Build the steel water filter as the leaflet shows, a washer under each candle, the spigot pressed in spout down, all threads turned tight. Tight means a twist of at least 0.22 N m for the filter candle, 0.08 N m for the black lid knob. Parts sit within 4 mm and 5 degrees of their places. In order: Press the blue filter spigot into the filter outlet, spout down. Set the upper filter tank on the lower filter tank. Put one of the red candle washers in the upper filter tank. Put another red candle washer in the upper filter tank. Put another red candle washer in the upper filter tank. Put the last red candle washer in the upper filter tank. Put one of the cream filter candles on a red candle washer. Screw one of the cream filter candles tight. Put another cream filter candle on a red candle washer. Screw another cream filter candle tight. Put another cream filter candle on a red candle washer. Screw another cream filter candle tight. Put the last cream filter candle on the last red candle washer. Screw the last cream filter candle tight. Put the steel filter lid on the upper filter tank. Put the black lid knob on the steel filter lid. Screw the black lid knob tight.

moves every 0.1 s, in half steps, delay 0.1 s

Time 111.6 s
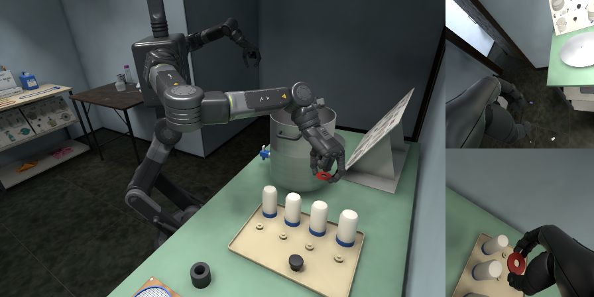C529 R563605408490599491568500426033t515522624i524570625m506570625r490543556l478542551e476553404 L533576620500600500400500497026t515474624i524433625m506433625r490459566l479461560e452547672

R483430609500508502500
R483432609502508502500
R483436611502510500500
R482446615502510500500e565490538
R480460620502510502500e572474545
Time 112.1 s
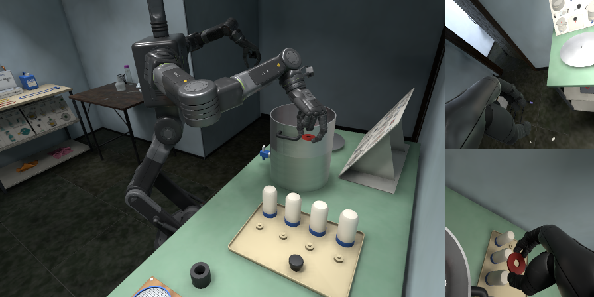C529 R558589435490599491562499421033t515522624i524570625m506570625r490543556l478542551e488552410 L533576620500600500400500497026t515474624i524433625m506433625r490459566l479461560e452546672

R481474625500510502500e573446550
R481484625500510502500e572424556
R479490622500510502500e569416565 Le498494502
R480494606500510502500e559432564
R483496584502508502500e546452558
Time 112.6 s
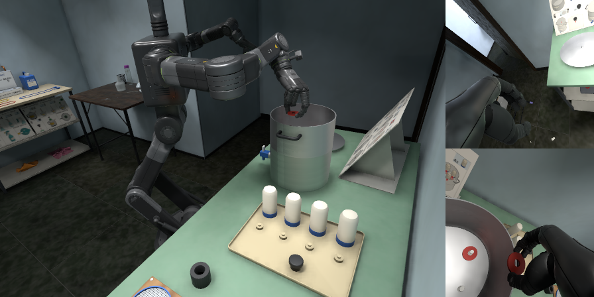C529 R553584465489599492555499416033t515522624i524570625m506570625r490543556l478542551e505536424 L533576620500600500400500497026t515474624i524433625m506433625r490459566l479461560e452546672

R490496553502506500500e528472539
R494498523e513484520
R497498504
hold
hold
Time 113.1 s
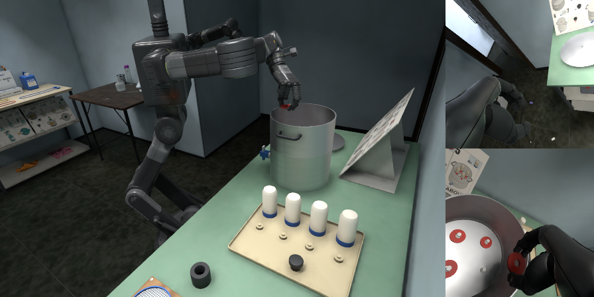C529 R551584475489599492552499414033t515522624i524570625m506570625r490543556l478542551e509532429 L533576620500600500400500497026t515474624i524433625m506433625r490459566l479461560e452546672

hold
hold
hold
R498500498
hold
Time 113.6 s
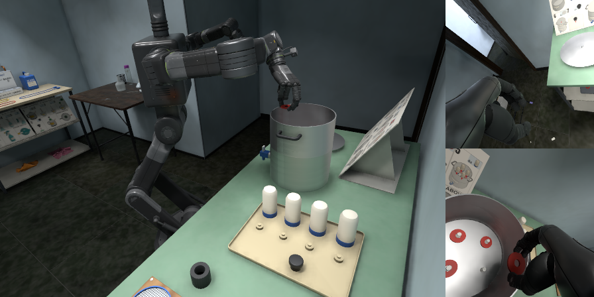C529 R551584475489599493552500414033t515522624i524570625m506570625r490543556l478542551e509532429 L533576620500600500400500497026t515474624i524433625m506433625r490459566l479461560e452546672

hold
hold
R500524498e501494504
R501550496e501490504
R501572496e504482511
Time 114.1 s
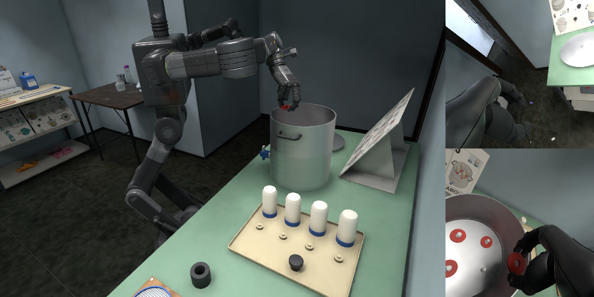C529 R552587474488599493552500414033t515522624i524570625m506570625r490543556l478542551e509531430 L533576620500600500400500497026t515474624i524433625m506433625r490459566l479461560e452546672

R501582496e510494516
R498592498e512518512
R498590498t502512497i500494498e514536512
R498582498
R498570498
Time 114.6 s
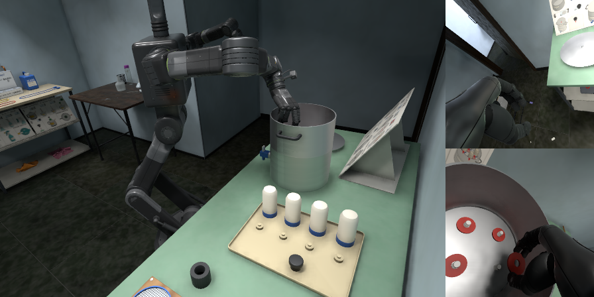C529 R552609474488599492552500414033t515522624i524570625m506570625r490543556l478542551e512536433 L533576620500600500400500497026t515474624i524433625m506433625r490459566l479461560e452546672

R498550500
R498532500
R498522498
R498518498
R498512498
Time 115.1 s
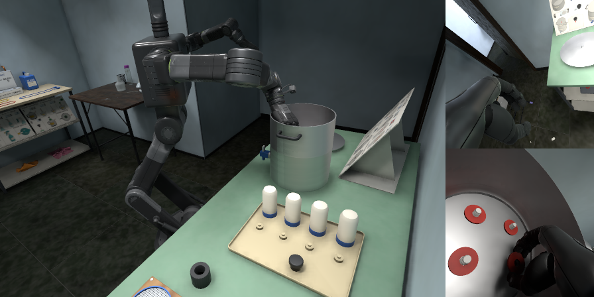C529 R552619474488599493552500414033t516522624i524570625m506570625r490543556l478542551e513541434 L533576620500600500400500497026t515474624i524433625m506433625r490459566l479461560e452546672

hold
hold
hold
R498502498t500506499i499497499m500497499
R500504498t500501500i500499500m500499500
